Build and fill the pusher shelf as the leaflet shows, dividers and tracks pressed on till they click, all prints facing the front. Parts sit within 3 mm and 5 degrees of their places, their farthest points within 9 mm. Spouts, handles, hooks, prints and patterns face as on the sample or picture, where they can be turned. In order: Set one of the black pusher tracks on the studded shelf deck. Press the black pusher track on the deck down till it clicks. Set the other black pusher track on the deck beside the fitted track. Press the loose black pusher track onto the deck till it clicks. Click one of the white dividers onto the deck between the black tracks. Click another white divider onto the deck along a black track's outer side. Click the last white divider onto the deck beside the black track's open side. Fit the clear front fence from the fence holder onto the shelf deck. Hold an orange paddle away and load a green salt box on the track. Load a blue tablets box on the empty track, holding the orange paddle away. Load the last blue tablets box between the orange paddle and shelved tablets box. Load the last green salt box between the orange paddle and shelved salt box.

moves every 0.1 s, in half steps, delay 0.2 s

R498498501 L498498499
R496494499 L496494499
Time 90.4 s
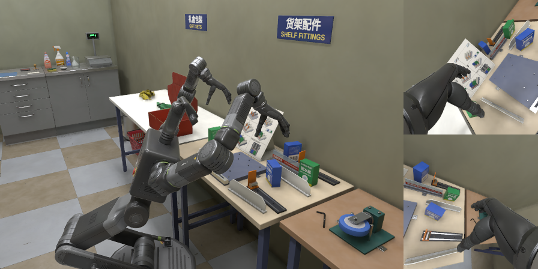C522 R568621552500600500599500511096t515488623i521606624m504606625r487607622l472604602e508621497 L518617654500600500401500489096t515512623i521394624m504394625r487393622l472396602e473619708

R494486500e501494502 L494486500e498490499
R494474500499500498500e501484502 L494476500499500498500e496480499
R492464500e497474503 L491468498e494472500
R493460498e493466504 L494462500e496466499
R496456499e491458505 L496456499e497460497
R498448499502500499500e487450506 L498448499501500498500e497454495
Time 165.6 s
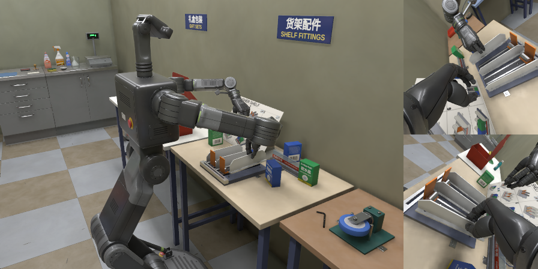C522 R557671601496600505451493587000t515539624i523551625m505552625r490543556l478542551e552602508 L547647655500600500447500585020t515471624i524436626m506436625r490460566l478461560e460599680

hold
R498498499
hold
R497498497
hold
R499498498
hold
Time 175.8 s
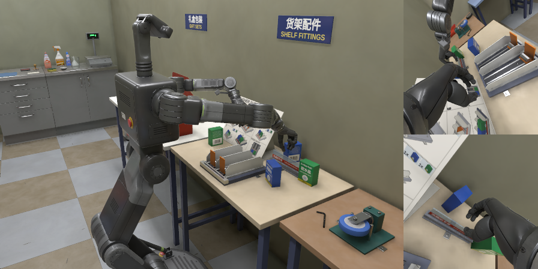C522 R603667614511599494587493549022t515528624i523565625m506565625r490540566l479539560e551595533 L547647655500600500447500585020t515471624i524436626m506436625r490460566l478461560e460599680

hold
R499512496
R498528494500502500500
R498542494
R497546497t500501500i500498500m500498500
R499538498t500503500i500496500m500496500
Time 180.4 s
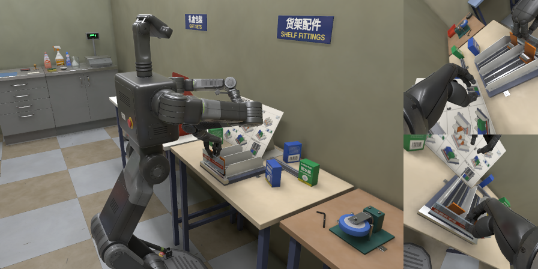C522 R510669600511599494587493549000t515538624i524551626m507552625r490542556l478542551e545599549 L547647656500600500447500585020t515471624i524436626m506436625r490460566l478461560e460599680

hold
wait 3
R501496496
hold
hold
hold
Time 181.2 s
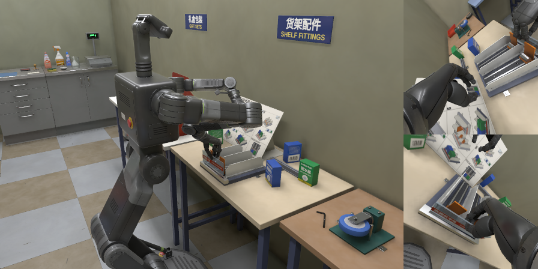C522 R510670600511599494587493549000t515538624i524551626m507552625r490542556l478542551e545600549 L547647656500600500447500585020t515471624i524436626m506436625r490460566l478461560e460599680

hold
hold
Ri497489495m499494497r500501500
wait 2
R503504497502502501500
R505510497505504503500
R505514497
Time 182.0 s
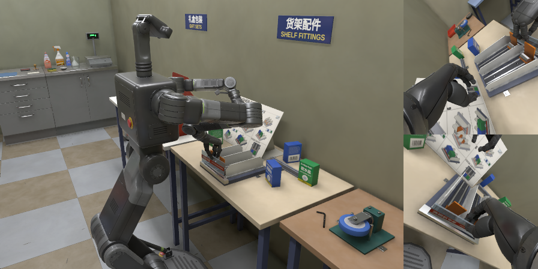C522 R510670600511599494587493549000t515538624i525550625m506552625r490543556l478542551e545600548 L547647656500600500447500585020t515471624i524436626m506436625r490460566l478461560e460599680

R503514497
R501512498501500502500
R499512496
R499516496
R499518496500500500500
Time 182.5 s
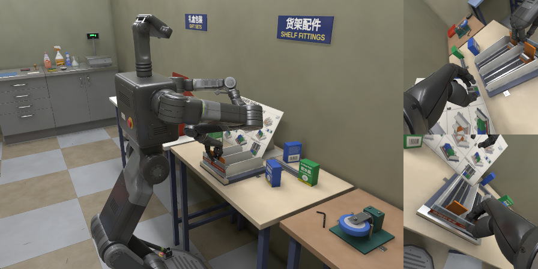C522 R512673600510599496588493547000t515538624i525550625m506552625r490543556l478542551e545602546 L547647656500600500447500585020t515471624i524436626m506436625r490460566l478461560e460599680

hold
hold
hold
R498502494t502509497i498495498m500496498
R498500494t501500500i500499500m500499500
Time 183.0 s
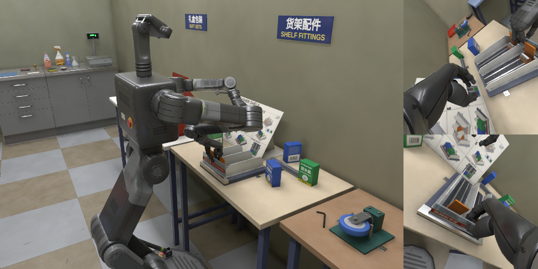C522 R512675600509599497588493547000t514538624i524550625m506552625r490543556l478542551e545603546 L547647656500600500447500585020t515471624i524436626m506436625r490460566l478461560e460599680

R499498496t500499500i500501500m500501500
Rt500499500i500502500m500502500
R499490498t500499500i500502500m500503500
R499480498t500498500i500503500m500503500e503484503
R497470497t500496500i500507500m500505500r500498503l500499503e505480503
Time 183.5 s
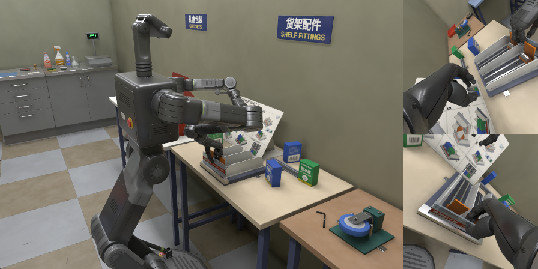C522 R512675600509599496588494547002t514535624i525552625m507554625r490543556l478542551e545603546 L547647656500600500447500585020t515471624i524436626m506436625r490460566l478461560e460599680

R495470497502498499500t501503500i499499500m500497500r500497510l501497509e506480500
R495480497504496501500t501505500i499495500
R495488497504496501500i499494500
Rt500505500m500496500
R498500499t500504500
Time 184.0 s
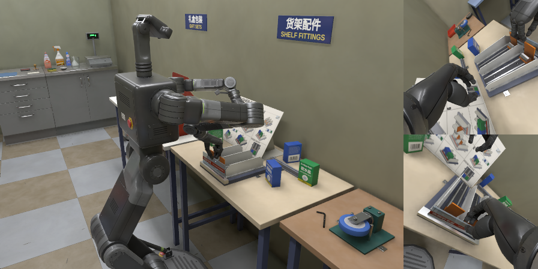C522 R511669600509600498587493548003t515536624i524554626m507554625r490540564l479539558e546599546 L547647656500600500447500585020t515471624i524436626m506436625r490460566l478461560e460599680

R498506499t500504500
R498514499t500502499i500498499
R499520496501498502500t500504499i499497499m500499500r500500498l500501498
R497526497t501511496i499495498m500497499r500500497
R497532495499500502500t501511496i499494498l500500497
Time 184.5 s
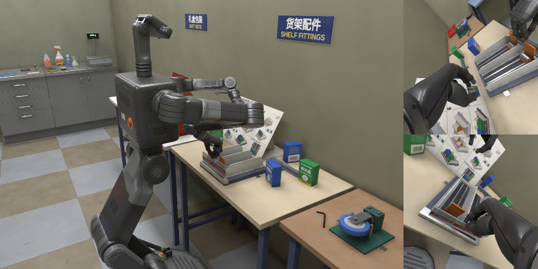C522 R511669600509600499587492548000t515540625i524551625m506549624r490540566l479539560e546600546 L547647656500600500447500585020t515471624i524436626m506436625r490460566l478461560e460599680

R497540495t501508498i499496499m500500502r500500497l500500498
R497546495497500503500t501508498r500501498l500501498
R496552493497500505500
R498552494497500505500
R502548493t501518495i500498499m501510510r500500499
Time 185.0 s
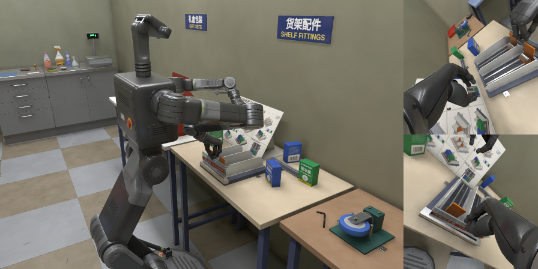C522 R510671600509600499587492549000t514535626i524550626m505543618r490541562l478540556e546601545 L547647655500600500447500585020t515471624i524436626m506436625r490460566l478461560e460599680

R505540497t502522494i500498499l500500499
Rt502526493r500500498
hold
Rt502527492i499499499m502516516r499501498l501500498
R513528501t503529492i499498499
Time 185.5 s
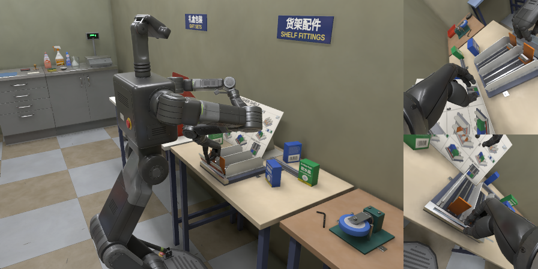C522 R508675599507600498587496550000t514527627i522544623m504530607r490541560l478540555e546603545 L546647655501600500447500585020t515471624i524436626m506436625r490460566l478461560e460599680

L498502501502504499500t500502501i500498500m500498500
Rt503531491i500498500m502515516r500501499l500501499 L487504499503510497500
L468506496509520494500t500502500
Rt503532490i499497499r500501498l500501499 L448508493511530489500
L431512490516540481500
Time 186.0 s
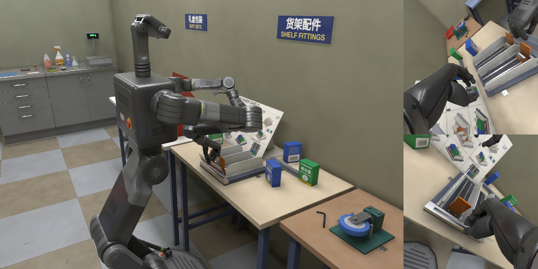C522 R509675599507600497586496550000t514527627i522543623m504529607r490542558l478541553e545603545 L544647655502600502451499587023t515472625i524434626m506434625r490460566l478461560e459599680

L417516483517550477500
L411518478516558475500e421506530
Re496508501 L410522475515562473500e420504526
L416524471511562472500e422508519
L421526468509562471500e427508514
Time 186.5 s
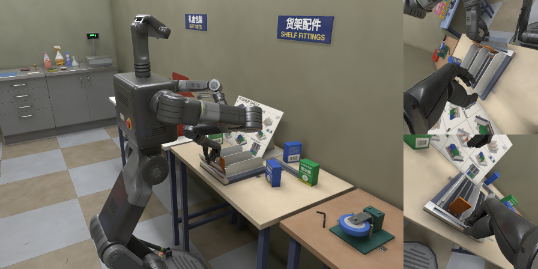C522 R509675599507600498586495550000t514527627i522542623m504529607r490543557l478542552e546603545 L524650651525596511489491599024t514473624i524434626m506434626r490460566l478461560e442602688

L424528465505564472500
L427528462503564472500
L433530460500564471500
L439530458498566471500
L442532455495566472500
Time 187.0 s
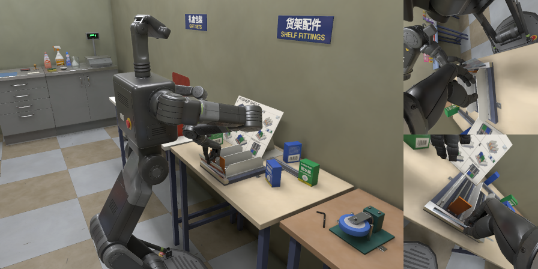C522 R509675599507600498586495550000t514527627i522542623m504529607r490543557l478542552e546603545 L504657641552585495540481590024t514473624i524434626m506434626r490460566l478461560e424604691

L448534452493566475500
L455538450492560477500
L469542448495550483500
L484540455499536488500
L497530466502522493500
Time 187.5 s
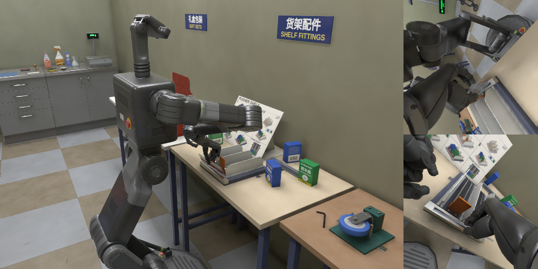C522 R509675599507600498586495550000t514527627i522542623m504529607r490543557l478542552e546603545 L490665627558571460576470558024t514473624i524434626m506434626r490460566l478461560e415608690

L502518483503510497500
L504508493
Le504494501
hold
hold
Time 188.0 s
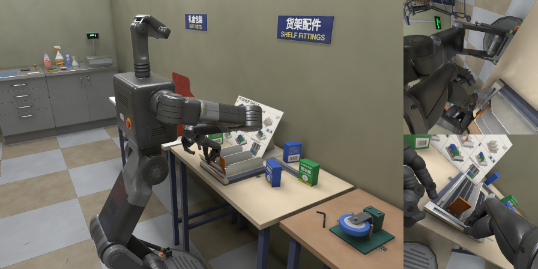C522 R509675599507600498586495550000t514527627i522542623m504529607r490543557l478542552e546603545 L488670621556568453582465546024t514473624i524434626m506434626r490460566l478461560e418613688

hold
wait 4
L509502502
L511504501
L509502502
hold
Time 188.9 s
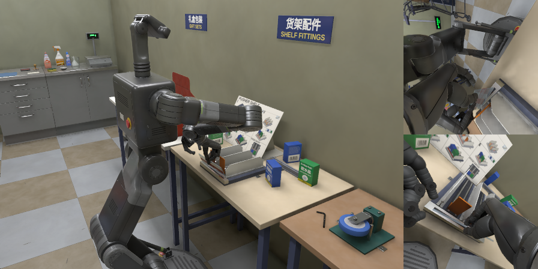C522 R509675599507600498586495550000t514527627i522542623m504529607r490543557l478542552e546603545 L489670621556569453582466546024t514473624i524434626m506434626r490460566l478461560e418612688

hold
hold
L512508491502498499500
L518516483
L524520475501496498500
L526520474503496497500
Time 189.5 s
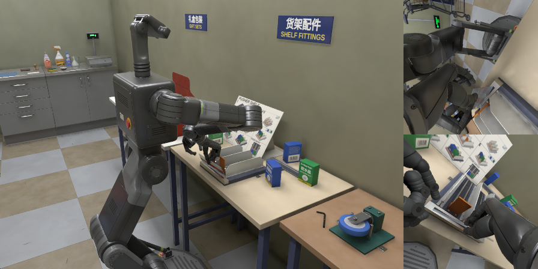C522 R509675599507600498586495550000t514527627i522542623m504529607r490543557l478542552e546603545 L490671620556569454581465547024t514473624i524434626m506434626r490460566l478461560e419613688

L521518478
L517514487t501497500i500504500m500503500
L511508495t501495500i500506500m500505500
L510504497t500495500i500506500m500505500
Lt500496500i500506500m500506500
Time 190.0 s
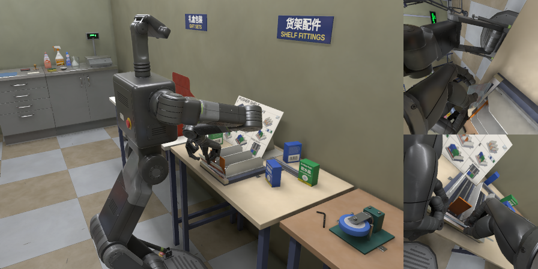C522 R509675599507600498586495550000t514527627i522542623m504529607r490543557l478542552e546603545 L494676615558568456580463548021t515472624i524436626m506435626r490460566l478461560e425617686

Lt500496500i500506500m500506500
Lt500496500i500507500m500506500
Lt500496500i499507499m500506499
Lt500496500m500506499
Lt500496500i499502499m500505500
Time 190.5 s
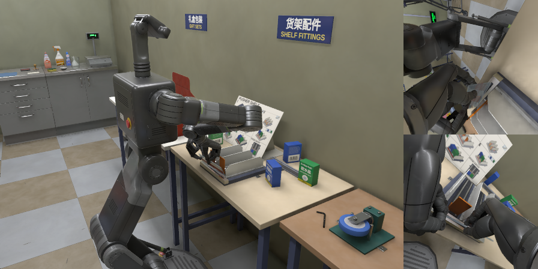C522 R509675599507600498586495550000t514527627i522542623m504529607r490543557l478542552e546603545 L495676614558568456580463548005t515465624i524445626m506444626r490460566l478461560e426618685

Lt500499500m500501500
Lt501493497i499506498m500503497r500500499l501500499
L504500501t501486494i498509496m499507495r500500497l501500497
Lt502481492i497512495m499510494
Lr500500497l501500497
R510524499t501517496i500499499m501507508 Li497511496r500500497l501499497
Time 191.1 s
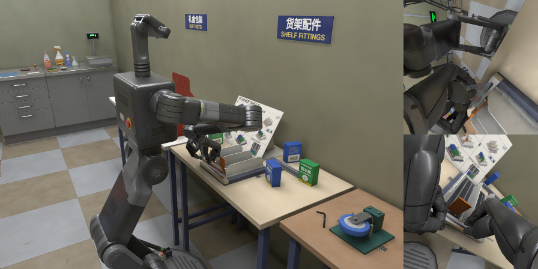C522 R509675599507600498586495550000t514527627i522542623m504529607r490543557l478542552e546603545 L495676614558568456580463548000t515461624i524447625m506447625r490460564l479461558e426618685

R508520498499502498500t500501500i500501500m500501500
R505516497499502496500t500499500 Lr500500497l500500498
R503508495499502496500t500499500i501503501m500503502 Ll500500498
R498500494499502496500t500500499i501505502m501505504 Lr500499497l500500498
R496494493i501506502m501507505r500500501
R494488493497500497500t500498498i502518501m501520513r500498503l501498502
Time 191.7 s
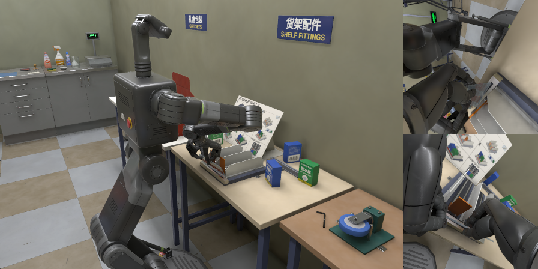C522 R509676600508600497587495549000t515523627i521541622m504528604r490543557l478542552e545603546 L495677615558569456580463548000t515461624i523448626m506447625r490460560l479461554e425618685

R494486493t500496498i503528501m501536518r500497504l500499503 Lr500499498l500499499
R495488497t500500499i501523500m502535516r500497504l501497504
R497490497499500498500t500503500i500511501m501523509r500498503l500499505
R497492497t500504500i500501501m501505502r500500502 Li498510496r499499499l500499499
R497494497499500498500r500500502
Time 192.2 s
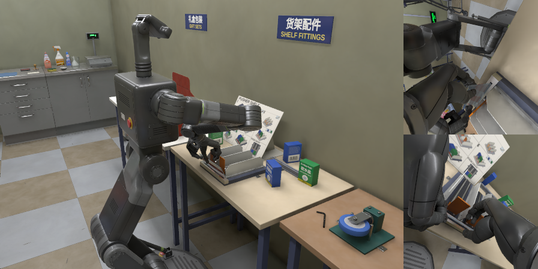C522 R508673599510599495587494549028t515522625i524567624m506562623r490540561l478540555e545603548 L495676615558569456580463548000t515461624i523448626m506447625r490459557l479460552e425618685

Ri500499500r500500502l501500502
Rt500501500i500499500r500500502
hold
Rr500501501
Rr500501501
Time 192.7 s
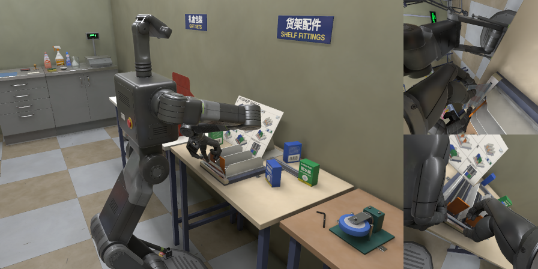C522 R508672598511599494587493549026t515526625i524567625m507568625r490539565l479539560e544603549 L495677615558569456580463548000t515461624i524448626m506447625r490458556l478459551e425618685

R501500498r500501501
hold
hold
R499500498
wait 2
R501498498t500501500i500499500m500499500 L504498499495500505500
R504500499 L507496502491502513500
R506500500 L512494505489502520500
R506500500 L514494507486504525500
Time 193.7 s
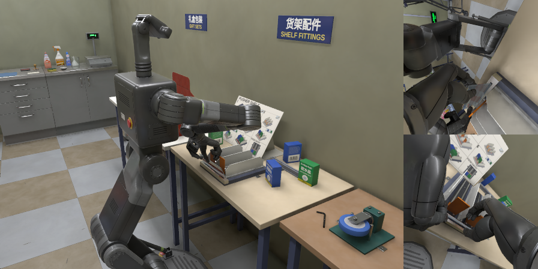C522 R508672599511599494587493549026t515526625i524567625m507567625r490540566l479539560e544603549 L495677615557569455580465548000t515461624i524448626m506447625r490458556l478459551e426618685

R504500501 L517494508483504528500
R504500501 L517496508483504528500
R504500499 L516496506485504527500
R504500499 L514496507485504527500
R504500499 L511496503487502522500e536502488
